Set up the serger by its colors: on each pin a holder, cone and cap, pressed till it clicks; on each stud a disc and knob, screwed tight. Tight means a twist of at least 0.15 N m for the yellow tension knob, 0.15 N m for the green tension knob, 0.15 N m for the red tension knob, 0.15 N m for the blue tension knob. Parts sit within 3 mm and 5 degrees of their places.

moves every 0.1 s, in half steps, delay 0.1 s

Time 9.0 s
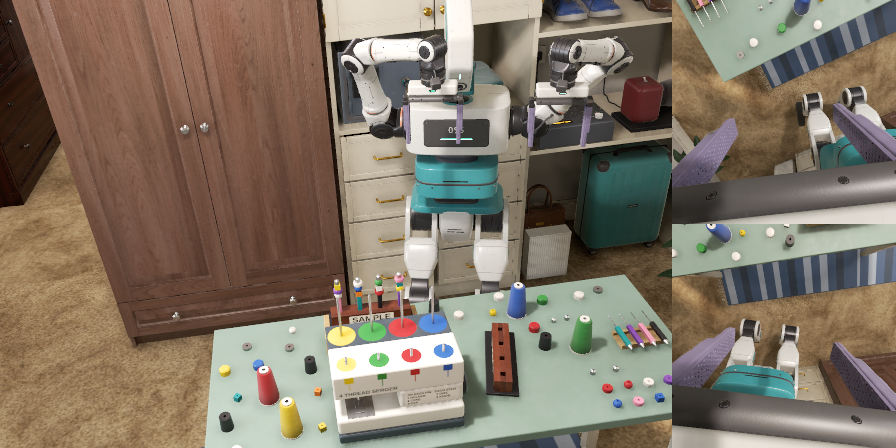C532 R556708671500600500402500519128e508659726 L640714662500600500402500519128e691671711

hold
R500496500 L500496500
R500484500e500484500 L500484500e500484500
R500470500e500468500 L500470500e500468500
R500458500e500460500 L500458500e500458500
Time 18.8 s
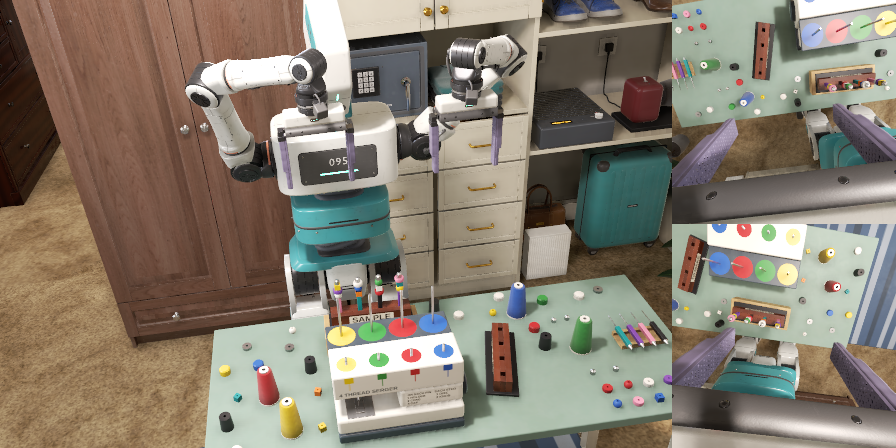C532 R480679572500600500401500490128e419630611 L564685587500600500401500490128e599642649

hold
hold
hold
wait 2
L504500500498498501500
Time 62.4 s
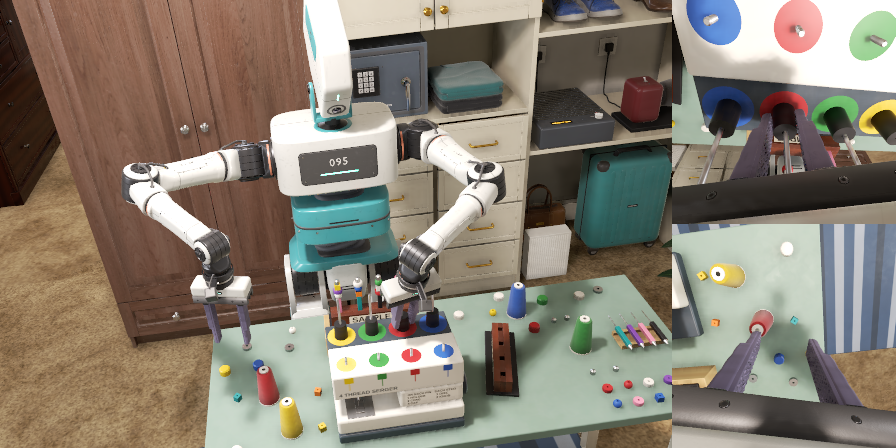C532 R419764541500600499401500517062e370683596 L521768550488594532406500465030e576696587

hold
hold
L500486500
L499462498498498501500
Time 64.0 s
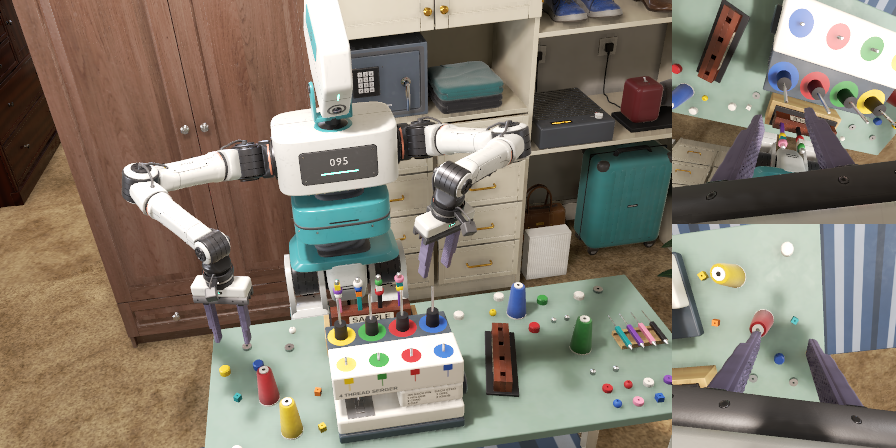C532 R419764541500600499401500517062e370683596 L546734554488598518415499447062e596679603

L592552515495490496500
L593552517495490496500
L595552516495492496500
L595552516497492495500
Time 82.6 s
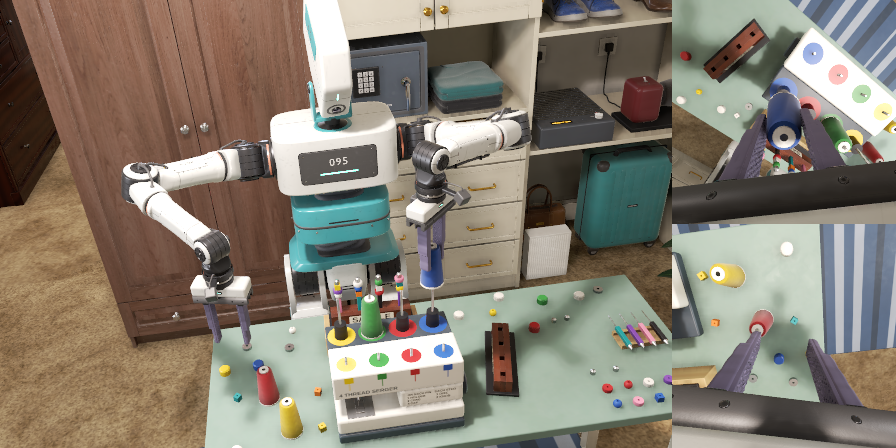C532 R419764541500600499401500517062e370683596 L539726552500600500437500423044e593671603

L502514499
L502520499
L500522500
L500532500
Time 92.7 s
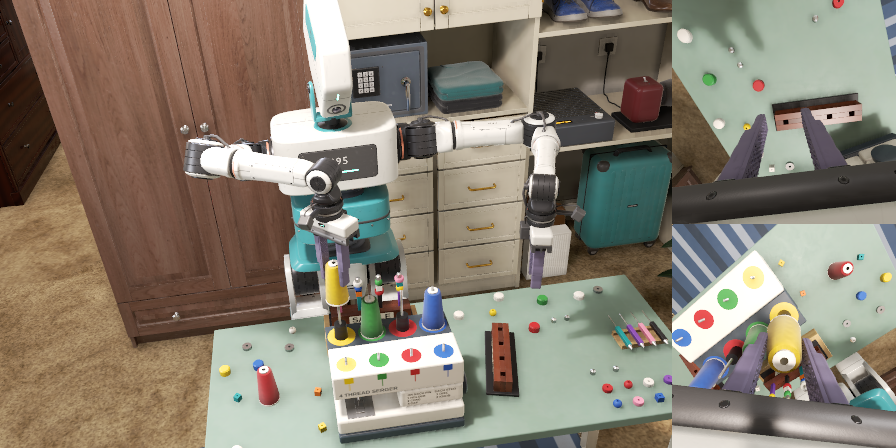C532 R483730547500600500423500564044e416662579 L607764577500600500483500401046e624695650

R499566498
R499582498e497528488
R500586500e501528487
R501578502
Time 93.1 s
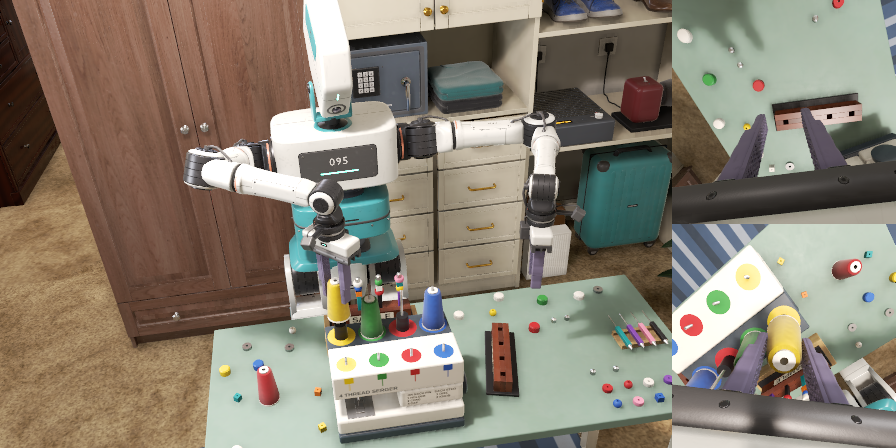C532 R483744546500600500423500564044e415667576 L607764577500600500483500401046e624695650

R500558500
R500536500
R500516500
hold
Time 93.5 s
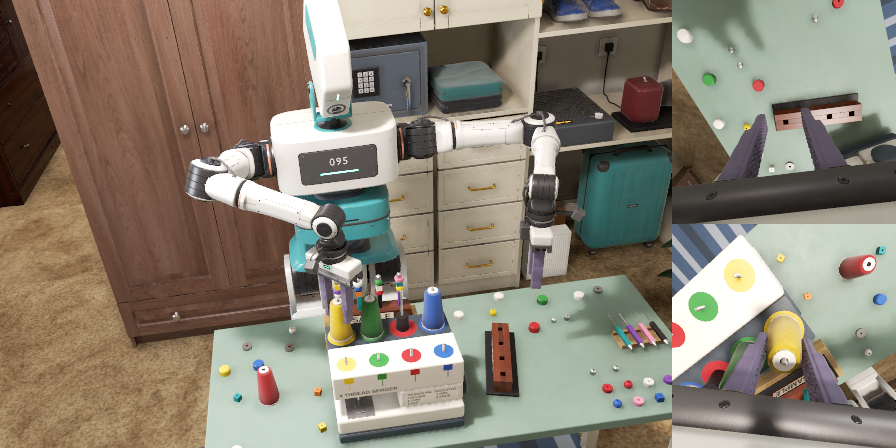C532 R483758546500600500423500564044e416673574 L607764577500600500483500401046e624695650

R500500500
hold
R500500500500500500511
hold
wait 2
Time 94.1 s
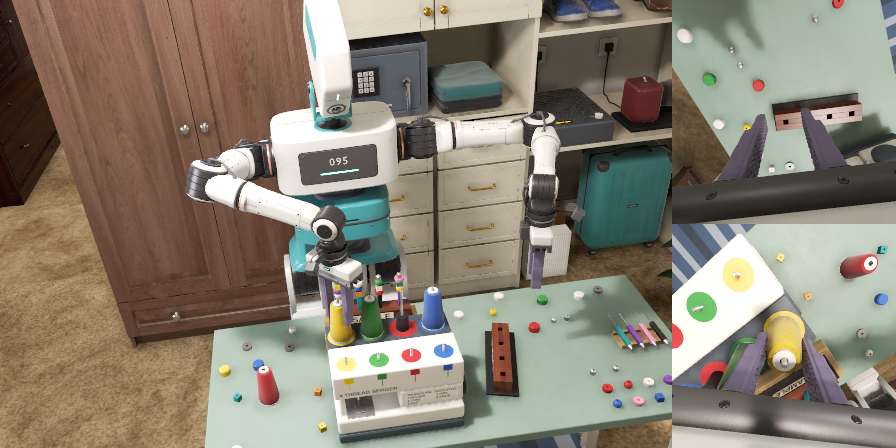C532 R483758546500600500423500564047e416673574 L607764577500600500483500401046e624695650

hold
hold
R500496500
R500474500
R500448500
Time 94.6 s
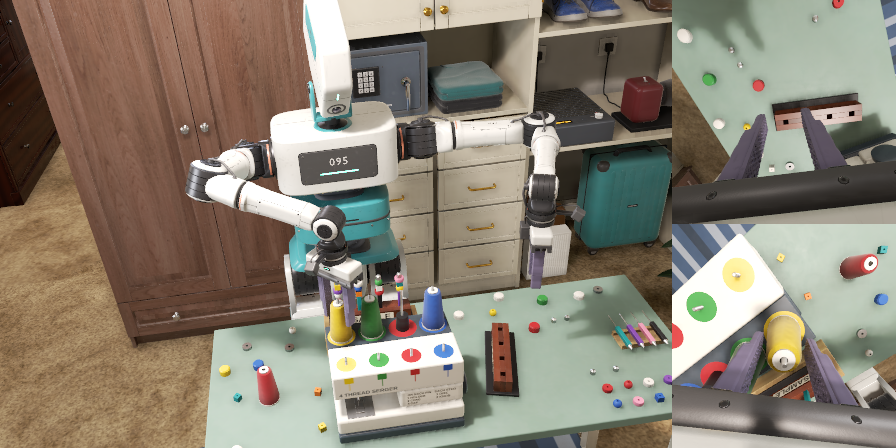C532 R483757547500600500423500564055e416672574 L607764577500600500483500401046e624695650

R500420500
R494404499
R476412499e482460523
R454436498
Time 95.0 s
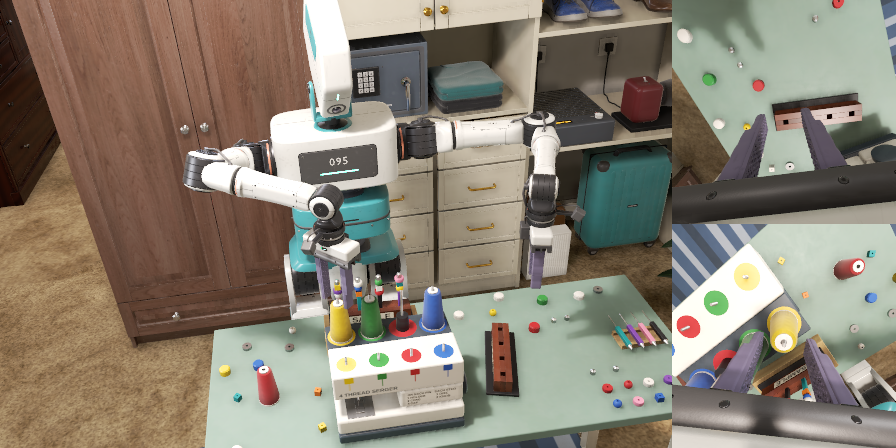C532 R483742546500600500423500564055e414667577 L607764577500600500483500401046e624695650

R433490499
R421542498500498500507
R417570496
R420572496
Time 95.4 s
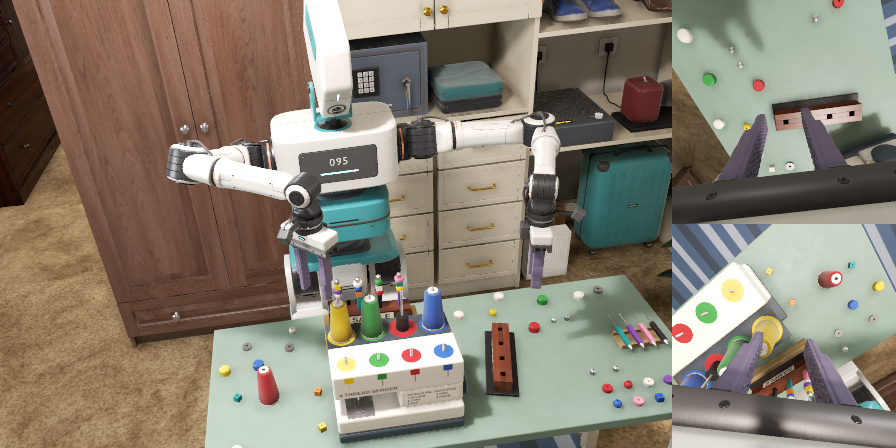C532 R470738546500600500423500564055e403665580 L607764577500600500483500401046e624696650

R421572498
R421570498e442530520
R421572498e446528522
R422572497
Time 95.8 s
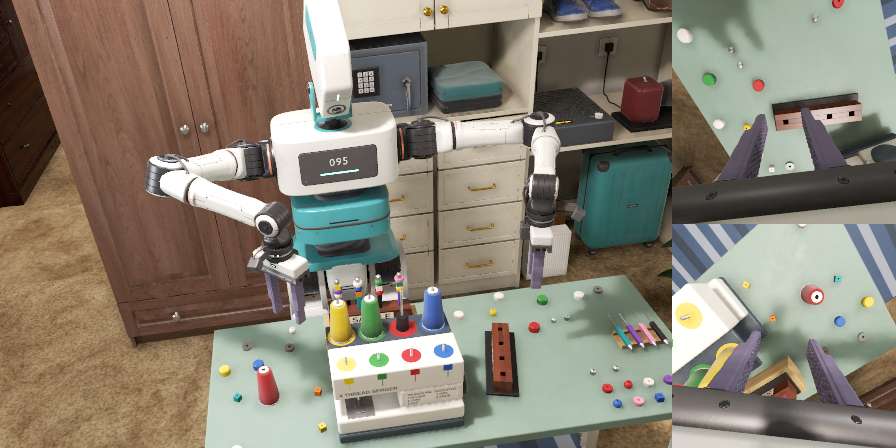C532 R450756545500600500423500563062e386675585 L607764577500600500483500401046e624696650

R428578498
R438586499
R456594497
R473596498
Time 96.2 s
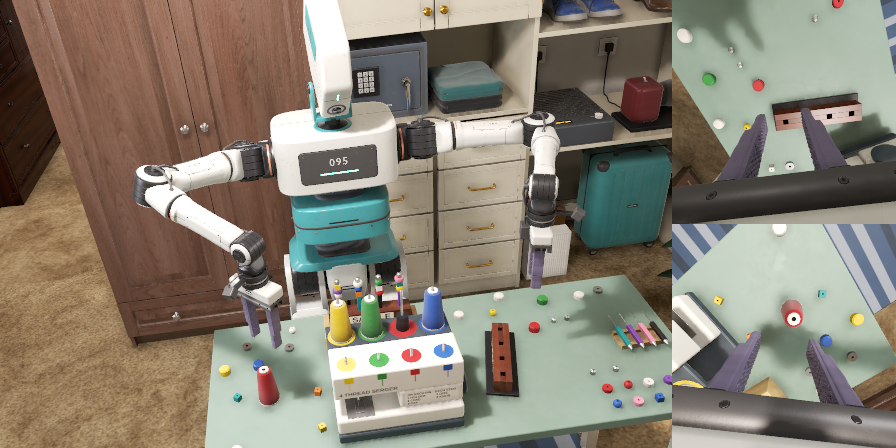C532 R437771545500600500423500563062e379682588 L607764577500600500483500401046e624696650

R486584500e504528491
R496564500
R500534500
hold
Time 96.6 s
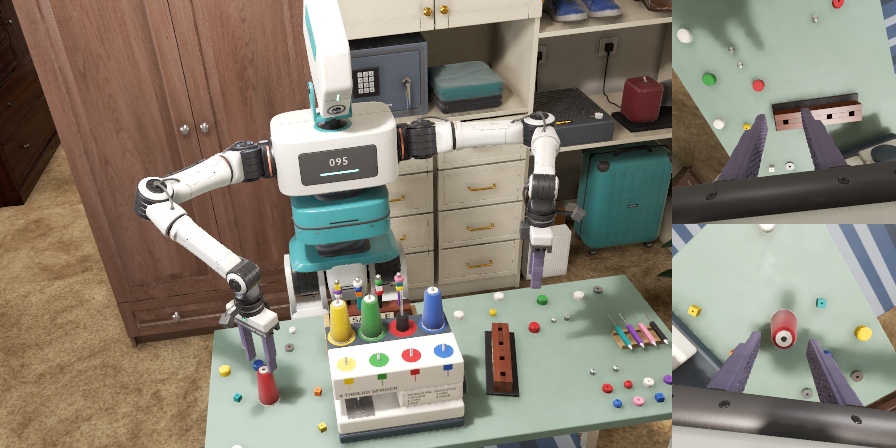C532 R433790545500600500423500563062e379690585 L607764577500600500483500401046e624696650

hold
hold
R500500500
R500502500
R500516500
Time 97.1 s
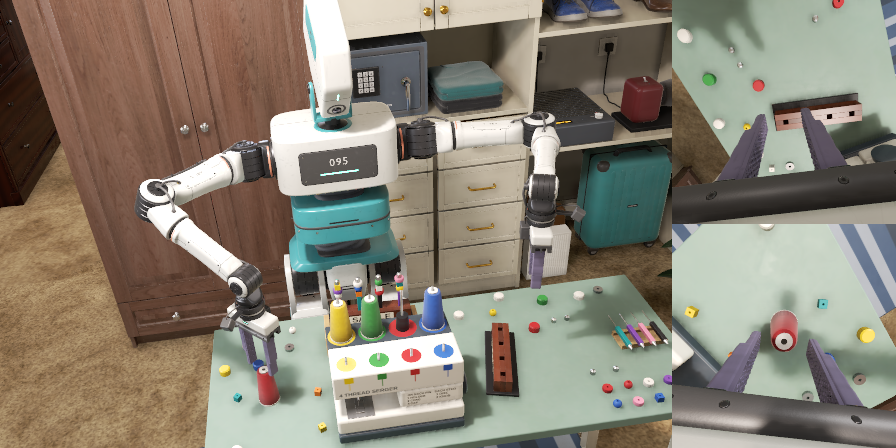C532 R433791544500600500423500563062e379690585 L607764577500600500483500401046e624696650

R500532500
R500546500
R500552500
R501548502
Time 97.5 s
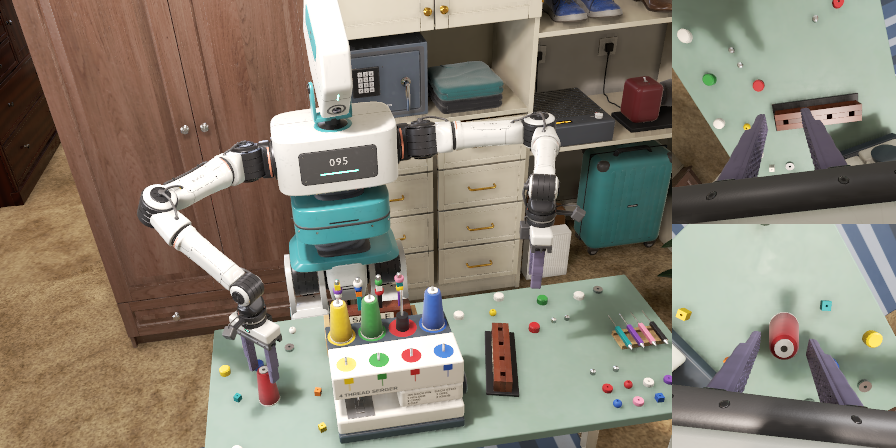C532 R433799544500600500423500563062e380693584 L607764577500600500483500401046e624696650

R502538499e501534497
R500522500
hold
hold
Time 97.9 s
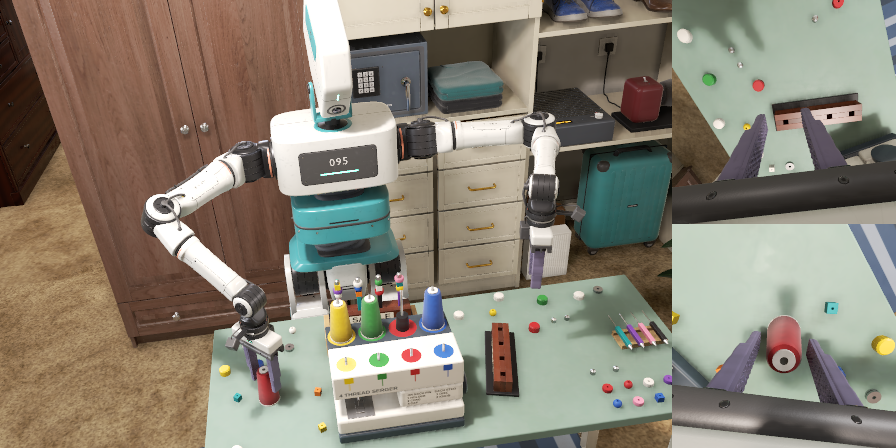C532 R433805545500600500423500563062e381699583 L607764577500600500483500401046e624696650

R502498499500500500476
hold
R499500498
hold
hold
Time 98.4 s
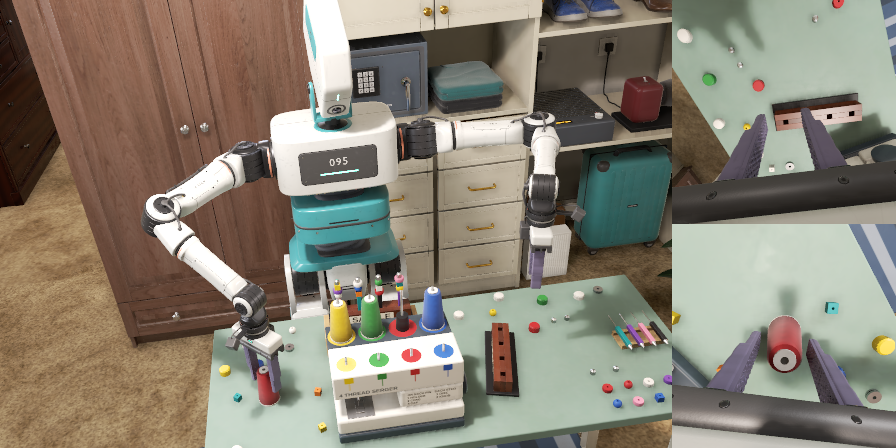C532 R433805544500600500423500563054e381699583 L607764577500600500483500401046e624696650

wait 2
R501500502500500500493
hold
R500500500
hold
R500496500
R500474500
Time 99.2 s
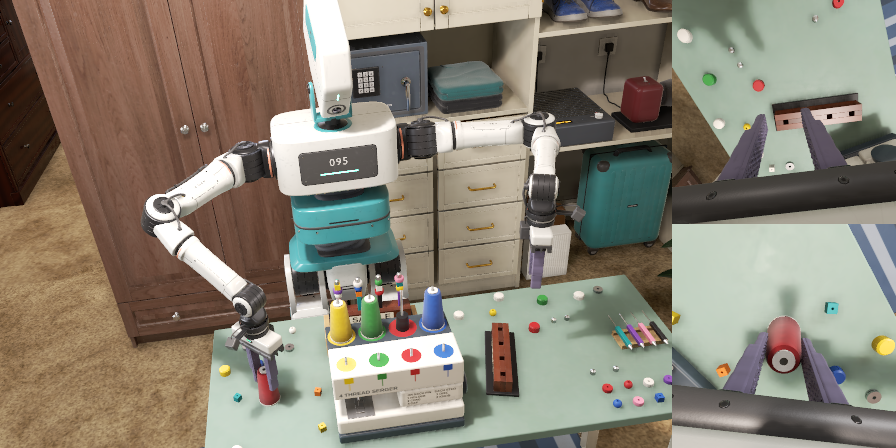C532 R433805545500600500423500563043e381699583 L607764577500600500483500401046e624696650

R500446500
R500418500
R499398498
R502390499
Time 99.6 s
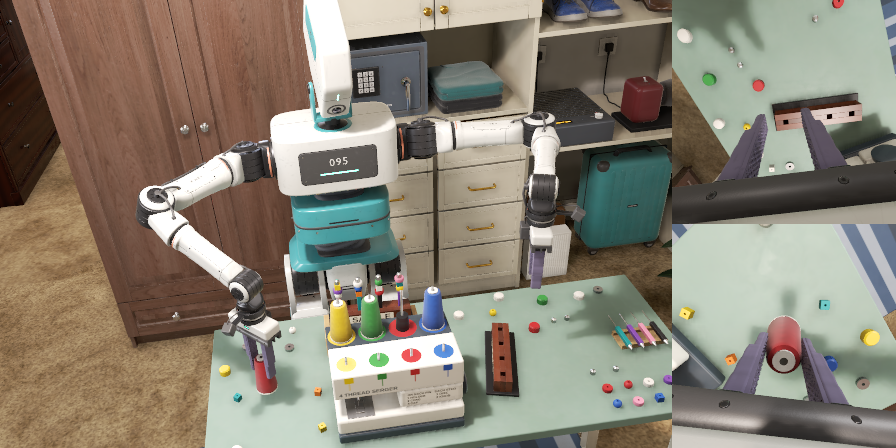C532 R433792545500600499423501563043e378694585 L607764577500600500483500401046e624696650

R501390502
R501390502e492454517
R500390500e496450517
R504392500
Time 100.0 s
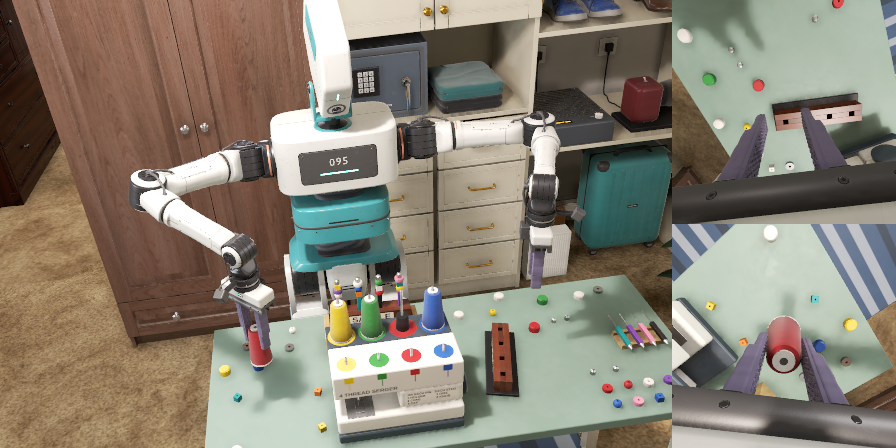C532 R433767545500600499423501563043e375685590 L607764577500600500483500401046e624695650

R512394500
R526396500
R540400503
R559410503
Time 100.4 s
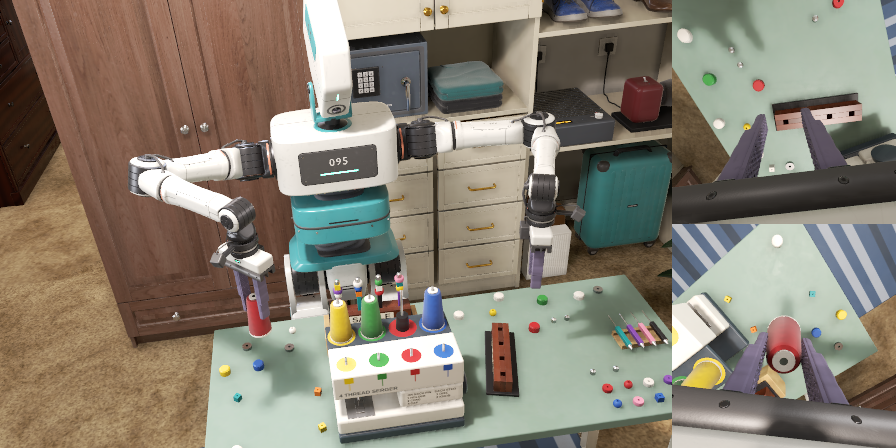C532 R438741545500600500423500563043e378673591 L607764577500600500483500401046e624696650

R573422504e555452479
R586440505e567456475
R596454506e573464473
R602468504e579472471
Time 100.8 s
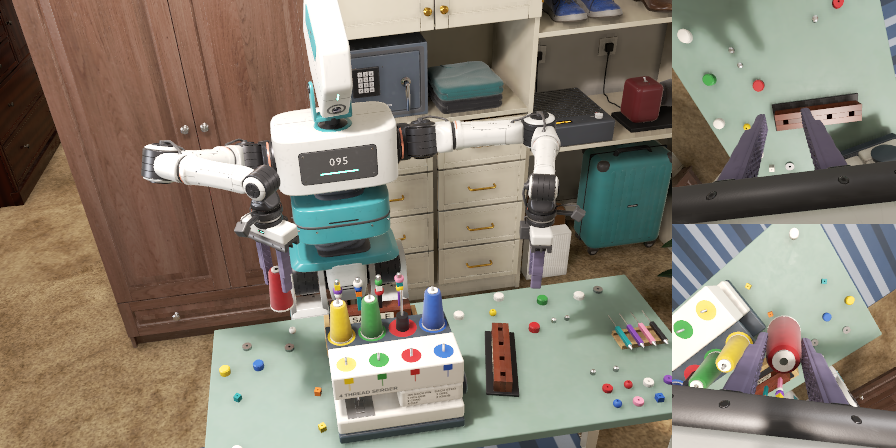C532 R454728546500600500423500563043e388666587 L607764577500600500483500401046e624695650

R606478504e584478473
R610486506e591484476
R609490507e592490480
R608490506e595492485
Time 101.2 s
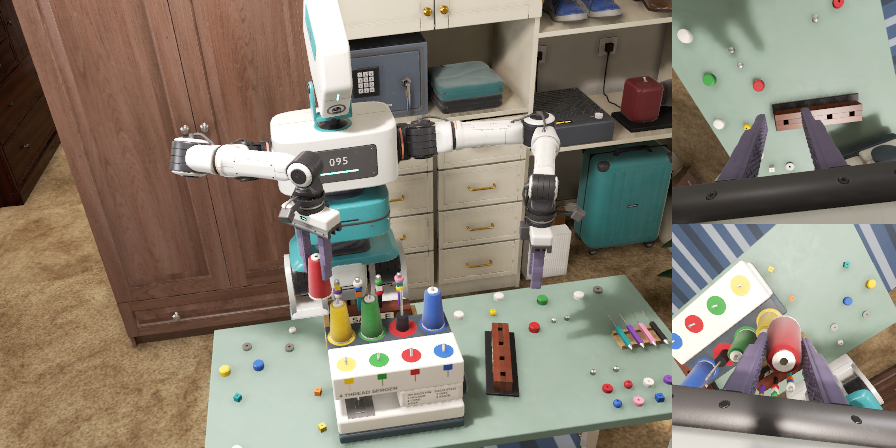C532 R477724548499600500423499563043e408661581 L607764577500600500483500401046e624696650

R608488506
R609490504
R609492504
R610496506
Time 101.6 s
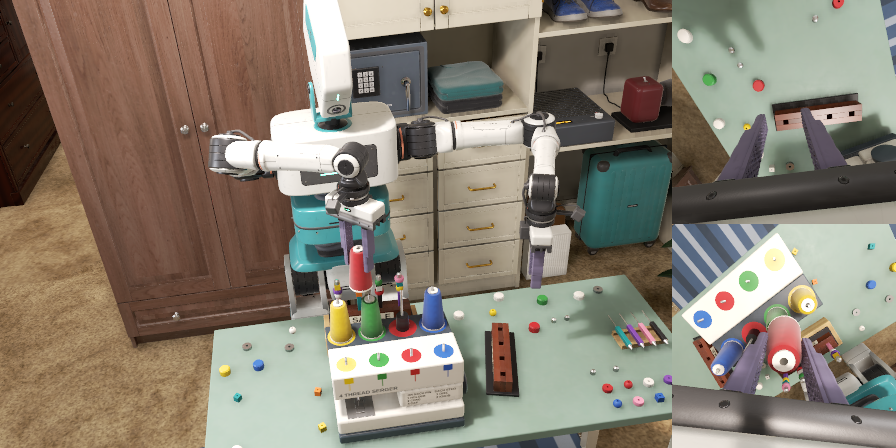C532 R501722549499600500423499563043e430660579 L607764577500600500483500401046e624696650

R603502506
R573518504
R539530502
R513522499
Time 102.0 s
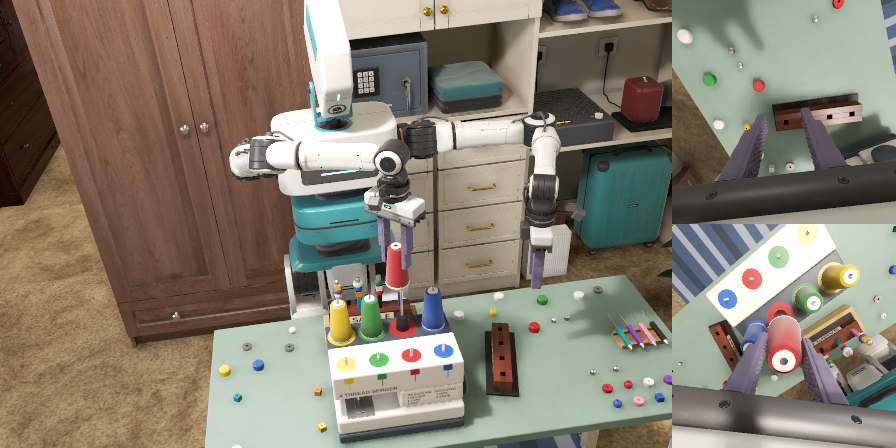C532 R520724550499600500423499563043e451664581 L607764577500600500483500401046e624696650

R503508498
hold
hold
R497506499
R497512499
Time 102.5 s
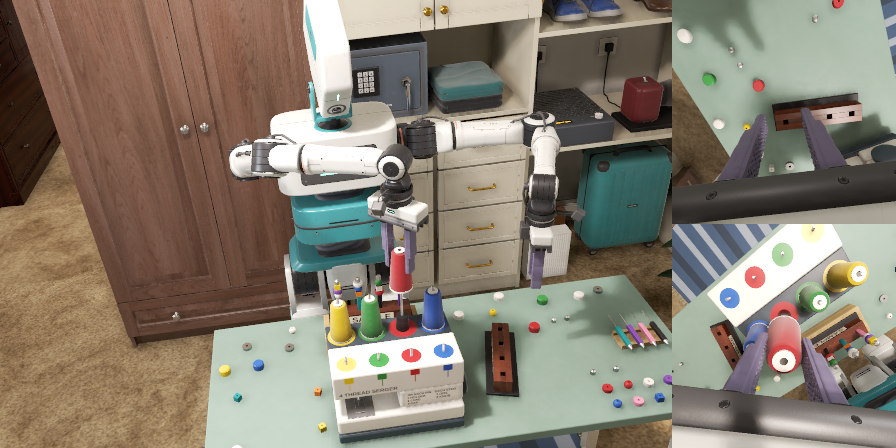C532 R521726550500600500423500563043e453666581 L607764577500600500483500401046e624696650

R499516498
R500520500
R500532500
R499548498e495512492
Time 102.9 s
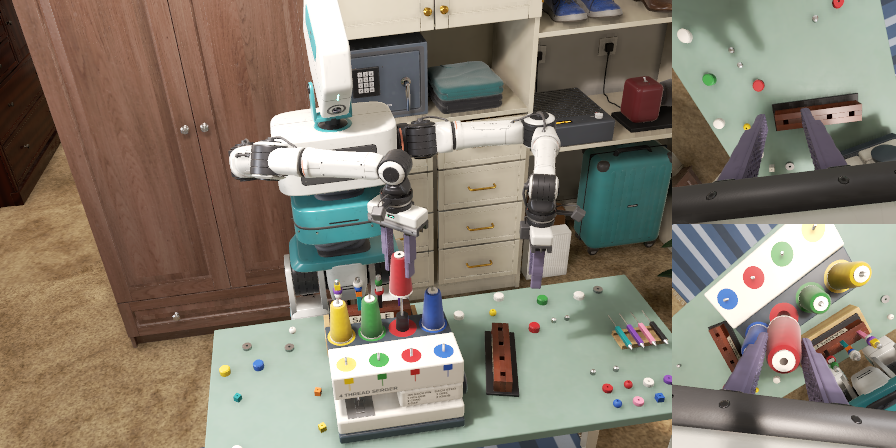C532 R521730550500600500423500563043e452667580 L607764577500600500483500401046e624696650

R499568498e495520489
R500582500
R501586502
R501578502
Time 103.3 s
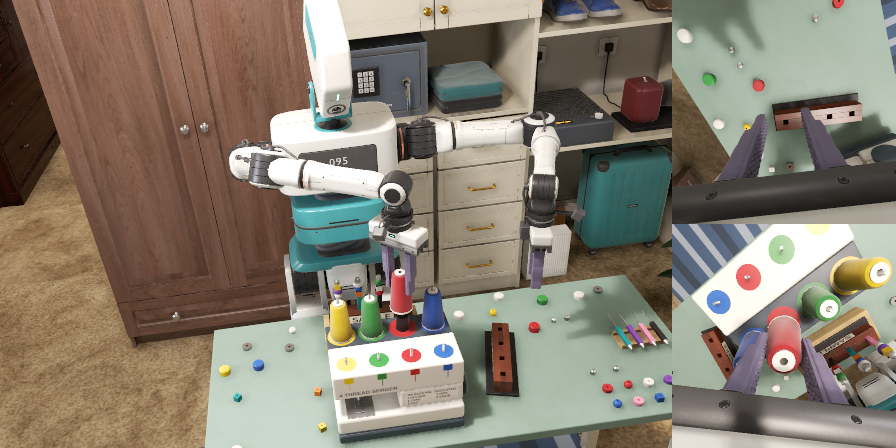C532 R520746550500600500423500563043e451674577 L607764577500600500483500401046e624696650

R500558500
R500536500
R500516500
R500504500
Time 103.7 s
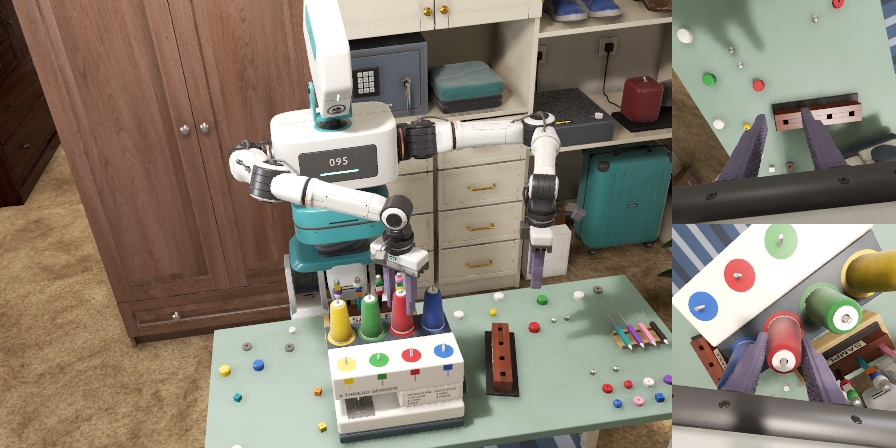C532 R520757550500600500423500563043e451678575 L607764577500600500483500401046e624696650

hold
hold
R500500500500500500512
hold
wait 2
